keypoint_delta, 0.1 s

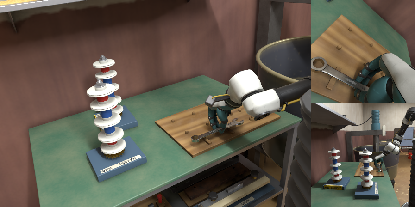R 166 499 752, 2 100 2, -38 -1 92, 12, tips 15 31 124, 24 57 125, 7 59 125, -10 43 56, -22 42 51. Base. Camera 544, -5 46 89, 99 10 0

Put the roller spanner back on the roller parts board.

R498505500497500512507501489t505527490i497485494m499492497r500500500l500500500 B500500500
